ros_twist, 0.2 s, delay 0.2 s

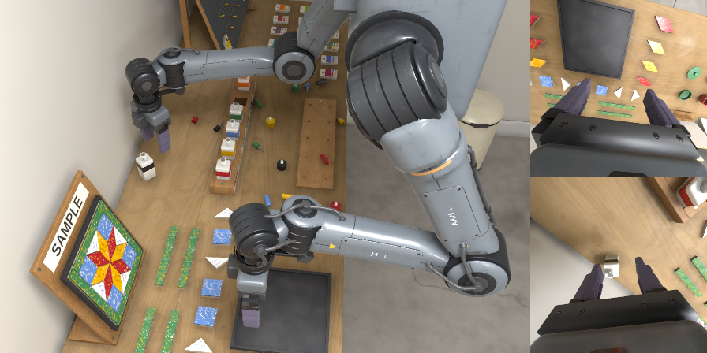R 541 -182 124, -1 0 -100, -81 59 1, 58. L 220 290 209, 0 0 -100, 0 100 0, 94. Base. Camera 146 804 1119, 7 -67 -74, -99 -11 0

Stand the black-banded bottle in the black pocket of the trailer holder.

right_twist: {linear: {x: 0.022, y: 0.004, z: -0.055}, angular: {x: 0.03, y: -0.01, z: -0.04}}
right_gripper: {position: 0.058}
left_twist: {linear: {x: 0.000, y: 0.000, z: 0.000}, angular: {x: 0.00, y: 0.00, z: 0.00}}
left_gripper: {position: 0.094}
cmd_vel: {linear: {x: 0.000, y: 0.000}, angular: {z: 0.00}}
